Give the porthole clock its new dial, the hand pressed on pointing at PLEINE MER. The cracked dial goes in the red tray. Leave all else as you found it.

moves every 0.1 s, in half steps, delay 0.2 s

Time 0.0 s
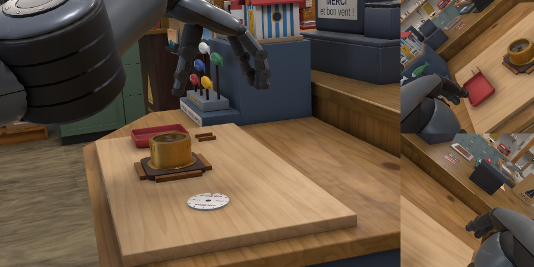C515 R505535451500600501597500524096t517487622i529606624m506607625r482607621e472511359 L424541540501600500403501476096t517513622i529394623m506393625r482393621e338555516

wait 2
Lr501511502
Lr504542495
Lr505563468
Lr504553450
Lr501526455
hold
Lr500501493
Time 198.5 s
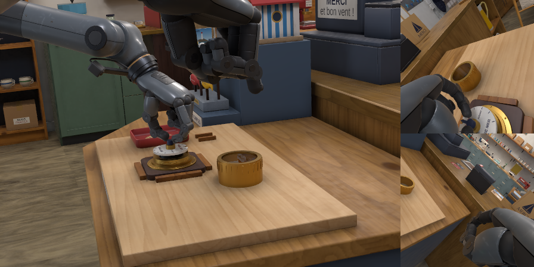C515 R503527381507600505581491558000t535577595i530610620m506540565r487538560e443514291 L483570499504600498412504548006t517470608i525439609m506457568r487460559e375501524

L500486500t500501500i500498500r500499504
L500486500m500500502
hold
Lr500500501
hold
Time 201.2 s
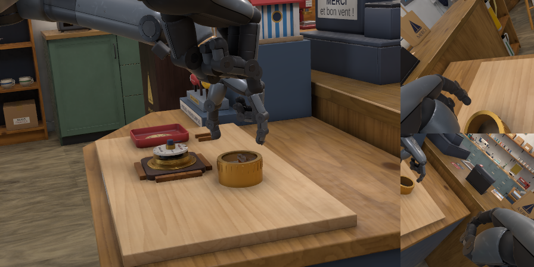C515 R503527381507600505581491558000t535577595i530610620m506540565r487538560e443514291 L513561477500600500410500544046t517496623i527411624m506457575r487460567e408499515

Lt500512500i501486500m500472542
Lt500514499i501487500m500447544
Lm500443527
Li500497499m500460508
Lm500482500
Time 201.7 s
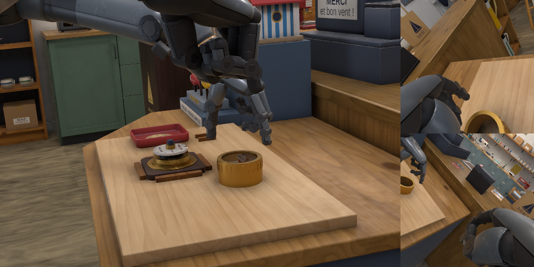C515 R503527381507600505581491558000t535577595i530610620m506540565r487538560e443514291 L513561477500600500410500544085t516510623i529395624m506422622r487460567e408499515

hold
Lm500498500
hold
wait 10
L499522502t500497501i500499500m500504500
L501544503
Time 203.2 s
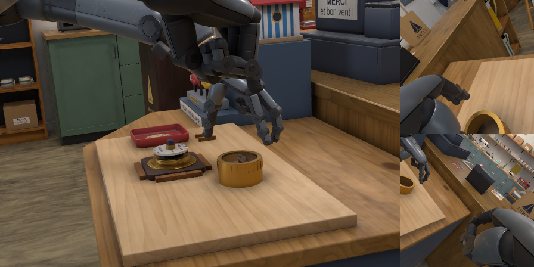C515 R503527381507600505581491558000t535577595i530610620m506540565r487538560e443514291 L513561477500600500410500544096t516513622i529398625m506393625r487460567e408499515

L501554503m500503500e510512499
L500552500e508508498
L498542499
L498530499
L500516500
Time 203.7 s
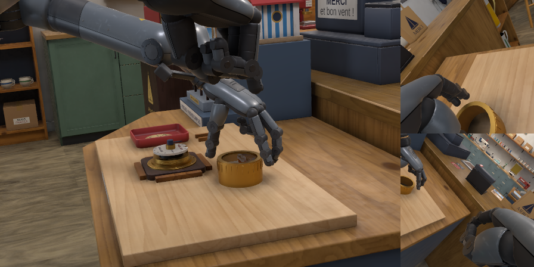C515 R503527381507600505581491558000t535577595i530610620m506540565r487538560e443514291 L514572477500600500410500544096t517510623i529397625m506397625r487460567e409501515

hold
hold
hold
Lt500491501i499505500m500505500
Lt500486501i499511500m500511500
Lt500486501i499511500m500512500
